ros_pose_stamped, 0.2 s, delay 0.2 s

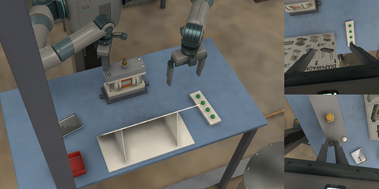R 432 -60 1082, 0 0 -100, 87 -50 0, 22. L 700 195 1191, 0 0 -100, 0 100 0, 128. Base. Camera 1532 -394 2420, -53 26 -81, 39 92 3
right_pose: {position: {x: 0.4317, y: -0.0603, z: 1.0816}, orientation: {x: 0.866, y: 0.500, z: -0.002, w: 0.001}}
right_gripper: {position: 0.0220}
left_pose: {position: {x: 0.7005, y: 0.1955, z: 1.1908}, orientation: {x: 0.001, y: -1.000, z: 0.000, w: 0.001}}
left_gripper: {position: 0.1280}
base: {forward: 0.0000, left: 0.0000, turn_left: 0.000}

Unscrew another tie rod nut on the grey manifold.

right_pose: {position: {x: 0.4317, y: -0.0603, z: 1.0817}, orientation: {x: 0.999, y: 0.041, z: -0.001, w: 0.002}}
left_pose: {position: {x: 0.7003, y: 0.1953, z: 1.1911}, orientation: {x: 0.001, y: -1.000, z: 0.000, w: 0.001}}
base: {forward: -0.0001, left: -0.0002, turn_left: 0.000}
